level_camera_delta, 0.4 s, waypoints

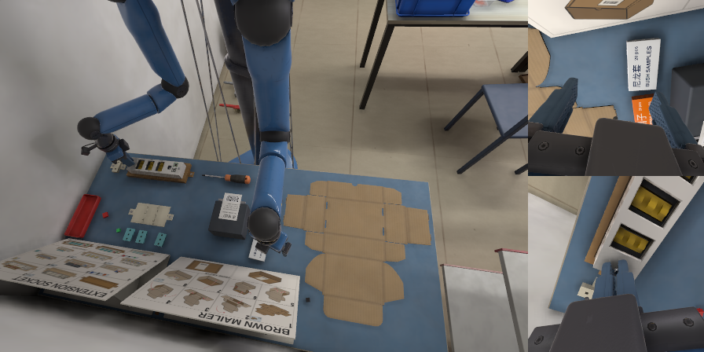R -637 860 517, 0 100 0, 46 0 -89, 8. L -60 814 168, 0 100 0, -87 0 50, 94. Base. Camera 921, -9 89 44, 99 10 0

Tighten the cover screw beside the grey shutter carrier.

R500500500500598500498 L500500500 B500500500
